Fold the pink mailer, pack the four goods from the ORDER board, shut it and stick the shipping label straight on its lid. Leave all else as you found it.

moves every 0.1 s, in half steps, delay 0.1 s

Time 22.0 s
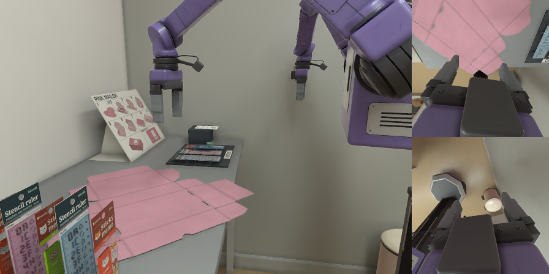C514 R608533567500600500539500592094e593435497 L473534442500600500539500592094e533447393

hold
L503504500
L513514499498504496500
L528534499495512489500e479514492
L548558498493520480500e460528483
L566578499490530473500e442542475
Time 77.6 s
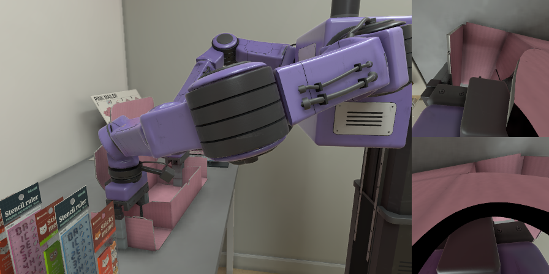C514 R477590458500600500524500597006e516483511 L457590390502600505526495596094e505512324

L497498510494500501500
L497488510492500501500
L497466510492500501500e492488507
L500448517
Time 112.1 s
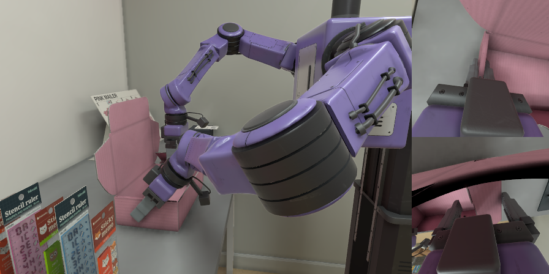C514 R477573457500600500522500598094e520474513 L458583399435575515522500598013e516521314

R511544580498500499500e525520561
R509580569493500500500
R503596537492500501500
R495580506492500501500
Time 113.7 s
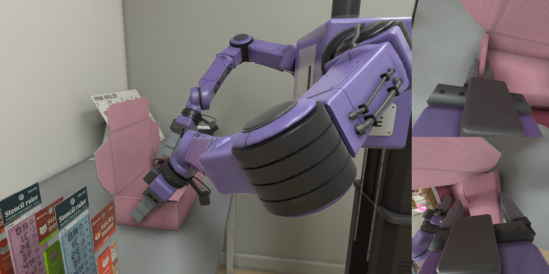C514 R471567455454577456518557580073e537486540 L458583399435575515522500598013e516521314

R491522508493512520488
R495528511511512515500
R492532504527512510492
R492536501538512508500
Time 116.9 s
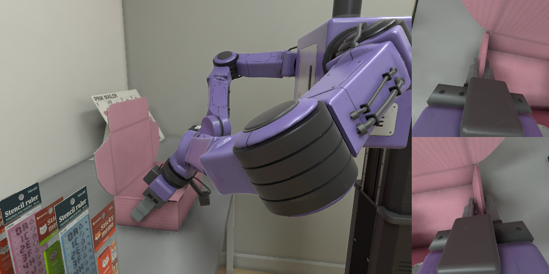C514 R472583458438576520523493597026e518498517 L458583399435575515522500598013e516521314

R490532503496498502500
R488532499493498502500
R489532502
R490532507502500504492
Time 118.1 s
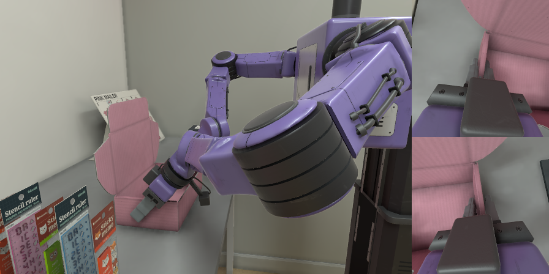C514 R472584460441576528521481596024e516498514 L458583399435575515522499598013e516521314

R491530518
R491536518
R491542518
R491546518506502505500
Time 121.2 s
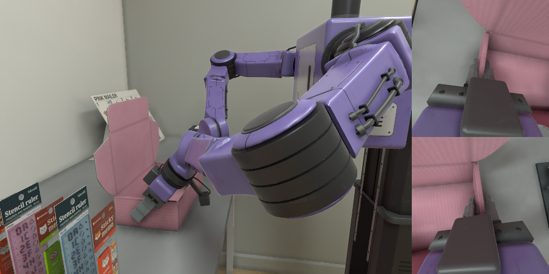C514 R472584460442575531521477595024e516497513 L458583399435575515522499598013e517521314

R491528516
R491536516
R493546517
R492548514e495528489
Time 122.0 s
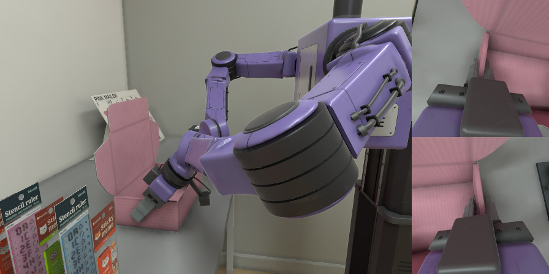C514 R472585460441575531521478595025e516498513 L458583399435575515522499598013e516522314

hold
hold
hold
hold
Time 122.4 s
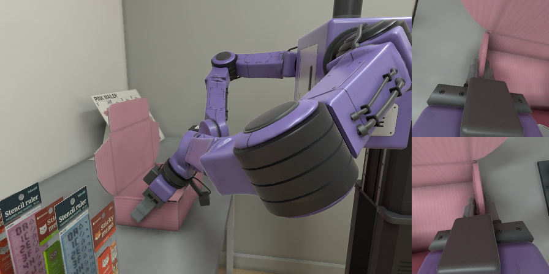C514 R472585460442576530521478595024e516498513 L458583399435575515522499598013e516522314

hold
hold
R490542510502498507505 L493532502500500497517
R490542507497498508500 L494530501500500497527
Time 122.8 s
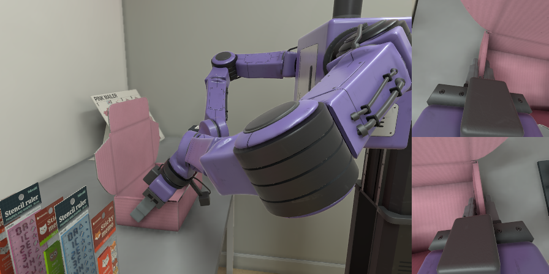C514 R472585460442576531521478595025e516498513 L458584399435575515522499598018e516522314

R488542506496498509500 L490510500
R488538506495500511500 L490500500502500504500
R486526505493500512500 L490496500
R486512502489500515505 L490492500
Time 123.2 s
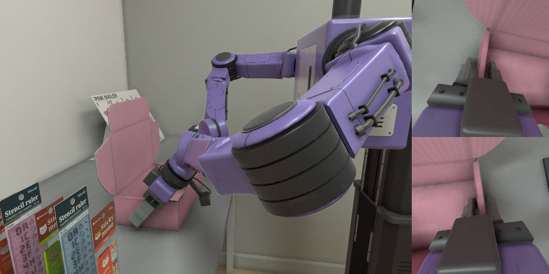C514 R472586459443578526521483596029e517498515 L458584399437576515522499598040e516522314

R486502502485502517500 L492460501
R486490502484502515512 L496420499498502499500
R486484505485502514500 L504394488495514489500e511446471
R491476506487500511500 L513394472488528479500e524440461
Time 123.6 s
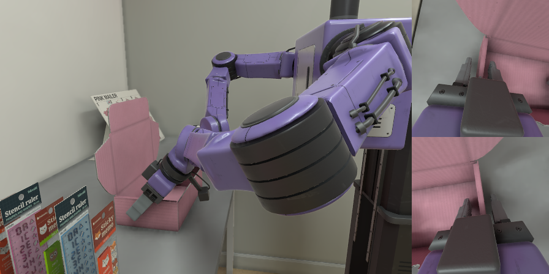C514 R472585458440578519522493597046e518498518 L457578399435575516522499598040e517519312

R498442503 L520416455482542470500e533434455
R504408505496500502504 L529436444480550463500e536440457
R511400528497500490500 L532450439480556460500e534452468
R523416559497500478507e563446573 L532454439479558457500
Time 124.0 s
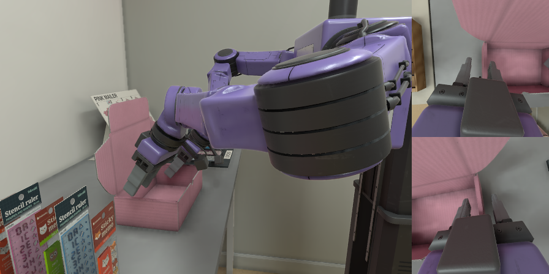C514 R471576459437576514522500598050e521493523 L460563393451585520541502591040e521508305

R534450592493498465500e587464594 L532456439479558457500
R543478614490498456507e601484596 L533454438479558457500
R549494623488498452500e609496592 L535454436479558457500
R552498622488498449507e605502577 L532456436481556459500
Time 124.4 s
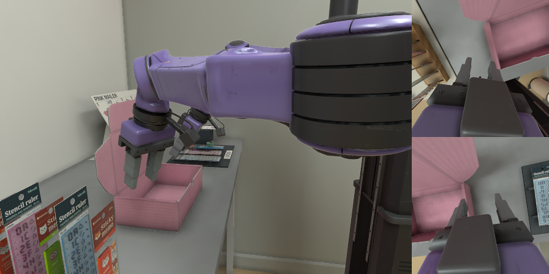C514 R476565475453588511521499598064e538485541 L466554381484597520572498570040e525502302

R553500623488498449500e600508563 L522470454485540469500
R553500623488498449506e591516552 L511484475
R549504625488498452500
R548512624489498455500
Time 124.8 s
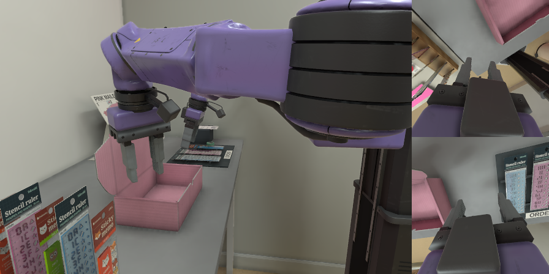C514 R484564494477597505520499598077e551487550 L470549374503599515584490553040e524501303

R534538616492498464500
R519558603
R508552570498500489500
R503530537
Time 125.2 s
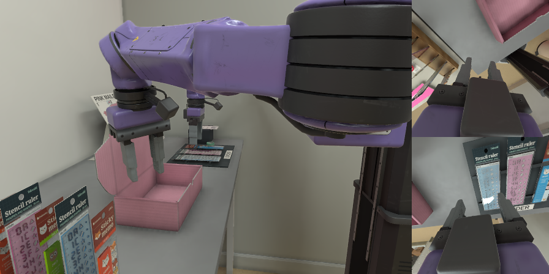C514 R490571515499600500519500598077e561491554 L470548374504599514584490553040e523500303

hold
hold
hold
R500502500
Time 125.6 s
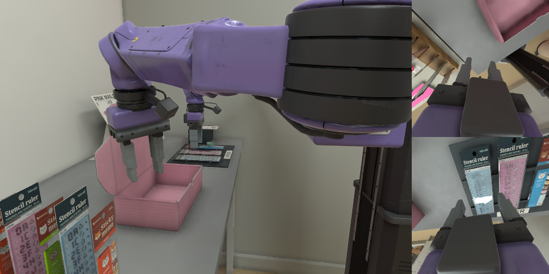C514 R490573518500600500519500598077e561491554 L470548374504599514584490553040e523500303

hold
hold
L504498498
R503500500 L506498499
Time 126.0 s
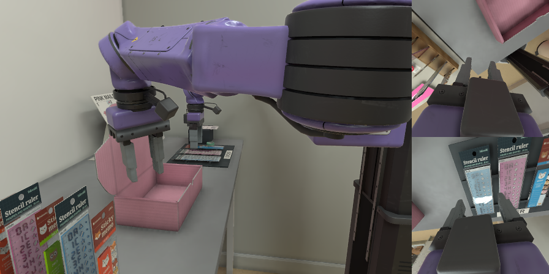C514 R490573518500600500519500598077e561491554 L470548374504599514584489553040e523500303

L506498499
hold
hold
hold
R499530504
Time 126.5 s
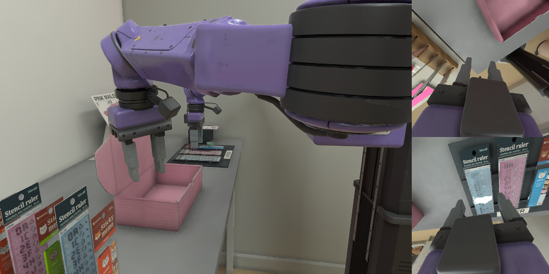C514 R490573518500600500519500598077e561491554 L471548374504599514584490553040e524500303

R497558508e485520497
R497574508
R498570503
R499552502
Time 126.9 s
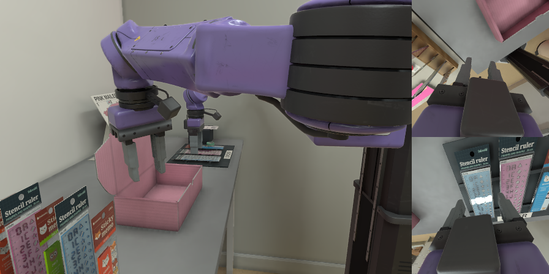C514 R490582519501600500519500598077e558494553 L471548374504599514584489553040e524500303

R503536500
R502518501
hold
hold
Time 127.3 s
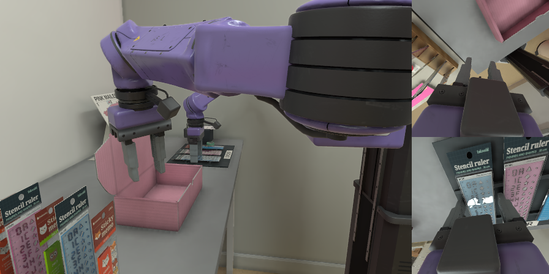C514 R490588519500600500519500598077e557495553 L471548374504599514584490553040e524500303

R500500500500500500497
hold
R500500500500500500497
hold
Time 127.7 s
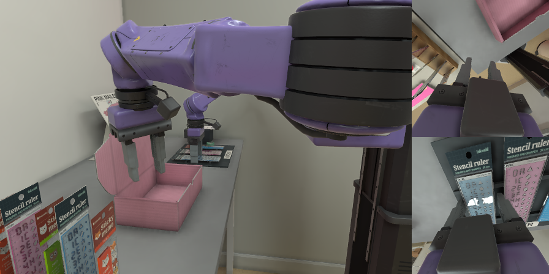C514 R490588519500600500519500598071e557495553 L471548374504599514584489553040e524500303

R500500500500500500497
hold
R500500500500500500497
hold
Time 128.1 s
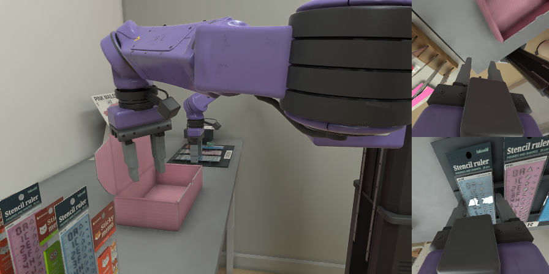C514 R490588519500600500519500598068e557495553 L471548374504599514584489553040e524500303

R500500500500500500497
hold
R501500498500500500497
hold
hold
R500500500
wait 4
R500498500
hold
hold
R503464492500496500500
R507430478500488500500
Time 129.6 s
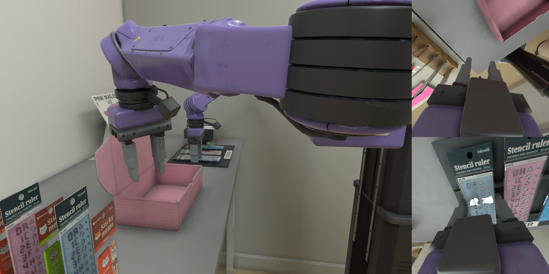C514 R490588519500600500519500598064e557495553 L471548374504599514584489553040e524500303

R512408447500470500500
R518412414500452500500e497478498
R518428387500438500500
R513446371500432500500
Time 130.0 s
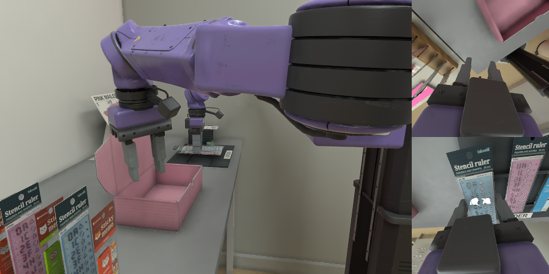C514 R492573509500600500500500600064e558490553 L471548374504599514584490553040e524500303

R506464363500430500500
R499476360500430500500e409478448
R493482358500432500500e403484439
R485486358498432499500e400494429
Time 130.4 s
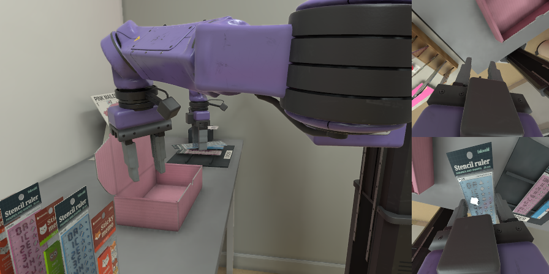C514 R493567486500600501460499592064e543486545 L471548374504599514584490553040e524501303

R473490361498432499500e398496415 L500498500
R458494365498432499500e399504404
R447498367499434502500e407510397
R438500368499434502500e416516391
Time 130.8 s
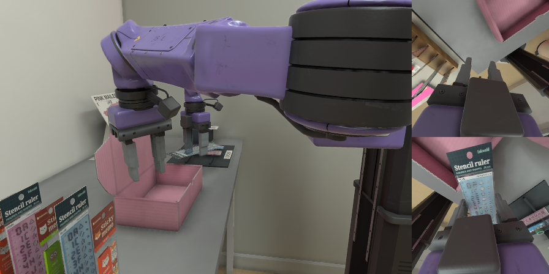C514 R490565465500600501431500572064e530486534 L471548374504599514584490553040e524501303

R435502368497436500500e426528388
R433504371497438500500e435534383
R431520378497446500500e444546380
R433534389499458502500e458550385
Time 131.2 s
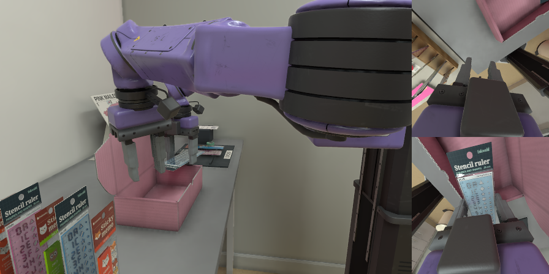C514 R479566443501600501409500541064e517489514 L471548374504599514584490553040e524500303

R451532424498474503500e473540415
R474518461
hold
R498500503499500502500
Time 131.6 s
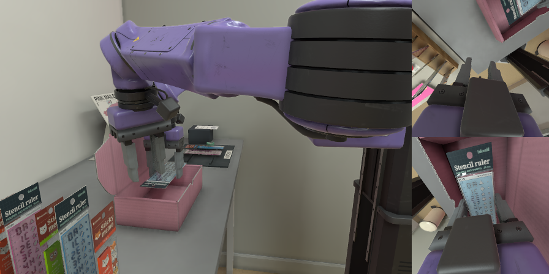C514 R471570428501600501402500522064e511496499 L471548373504599514584489553040e524500303

hold
hold
R498540499
R498578499
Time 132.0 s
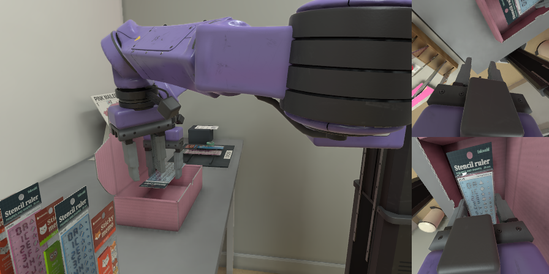C514 R471570428500600500402500522064e511496498 L471548374504599514584489553040e524500303

R500596500e499554487
R499584502e501550488
R499560502e502538494
R500540500
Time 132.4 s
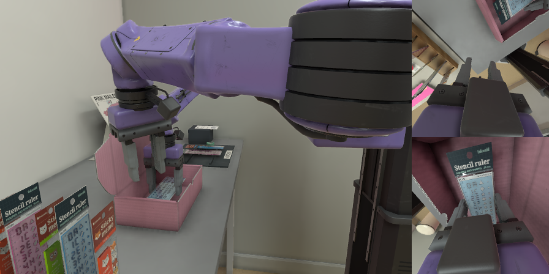C514 R470585428500600500402500522064e511505496 L471548374504599514584489553040e524500303

R503524500
hold
hold
R500500500
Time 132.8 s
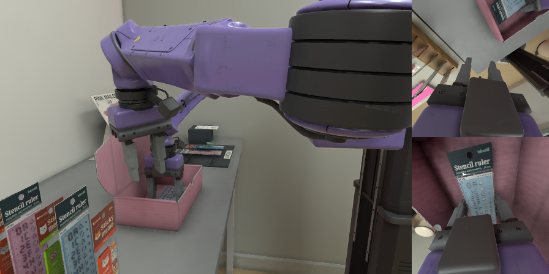C514 R471589428500600500402500522064e511506496 L471548374504599514584489553040e524501303

hold
hold
R500498500500500500512
hold
hold
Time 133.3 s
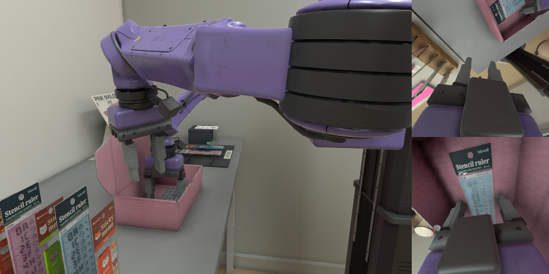C514 R470589428500600500402500522076e511506496 L471548374504599514584489553040e524501303

hold
R500476500
R500434500
R504396508500504500500e501442526
R510380520500510500500e506432536
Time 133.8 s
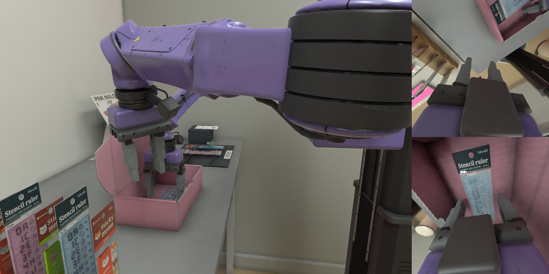C514 R470580428500600500402500522076e511501497 L471548374504599514584489553040e524501303

R523396547500524500497e515436561
R536430579500540500500e527442585
R549464606501552498500e540450601
R556486620501560498500e551464609
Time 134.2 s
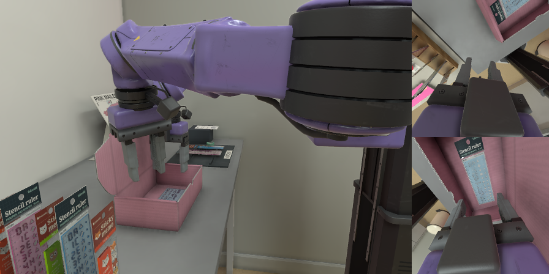C514 R475566439499600500409499540073e515491510 L471548373504599514584489553040e524500303

R559494623500562497500e561470609
R559498623500564497500e569476605
R556498623500564497497e579478602
R553500623501562498500e583484593
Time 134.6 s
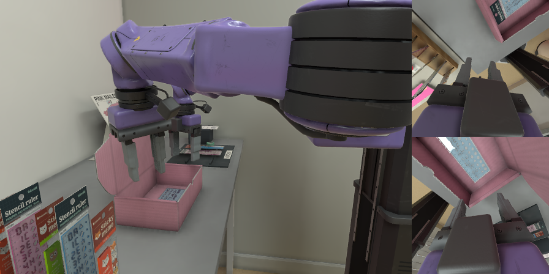C514 R485565460499600500429500571070e526486529 L471548374504599514584489553040e524501303

R545500628501560498500e589494588
R533500631501558498500e594500581
R522498633501554498503e596506573
R513498634501552498500e592508560
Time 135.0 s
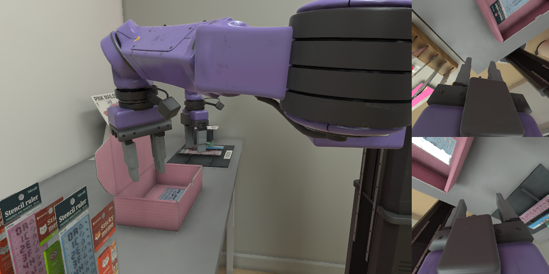C514 R491565482499600500457500590074e542485544 L471548374504599514584489553040e524501303

R511498634501550498500e591512552
R509498636501550498500e588520545
R509498636501552498503
R508498638501552498500
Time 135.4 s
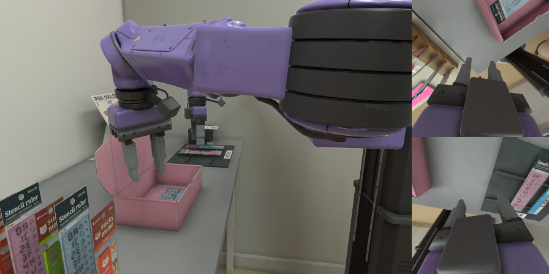C514 R492564504500600500485500599076e558488553 L471548374504599514584489553040e524500303

R507502636501550498500
R506506634501546498500
R504524627500538500500
R501550617500528500500
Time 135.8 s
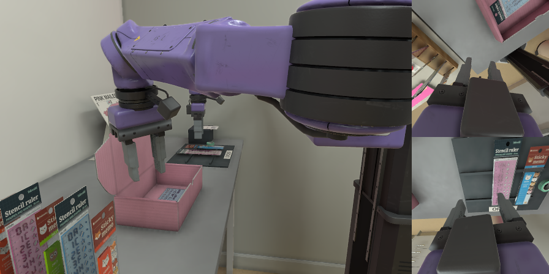C514 R493565524500600500510500600076e567490556 L471548374504599514584489553040e524500303

R498556590
R498540553503506500500
hold
R499504504
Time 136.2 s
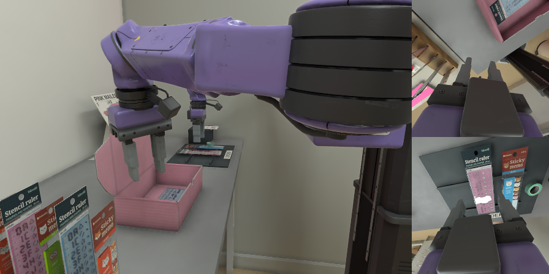C514 R492573539500600500519500598076e571493557 L471548374504599514584490553040e524500303

hold
hold
R501530506500500500503
R501560508499502502500e490518500
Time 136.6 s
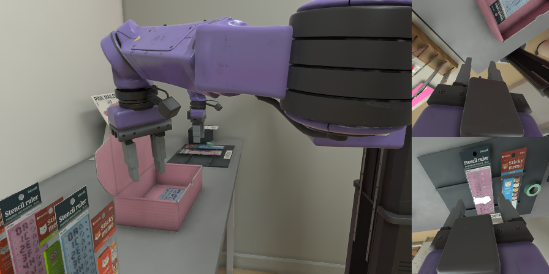C514 R492573539500600500519500598080e570493557 L471548374504599514584490553040e524500303

R501576508
R501570506
R500552503
R502536501500500500500
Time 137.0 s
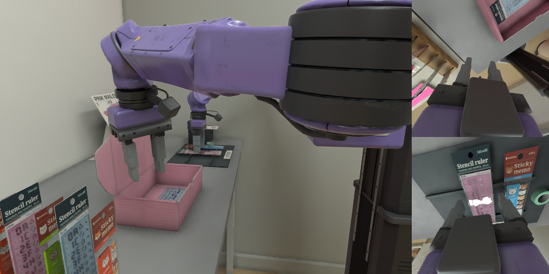C514 R492586540500600500520500598079e567496556 L471548374504599514584490553040e524500303

hold
R501508498
R500502500
R500500500500500500497
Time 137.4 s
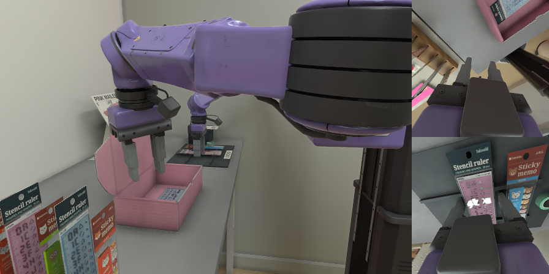C514 R492588540500600500520500598079e566496556 L471548374504599514584489553040e524500303

hold
R500500500500500500497
hold
R500500500500500500497
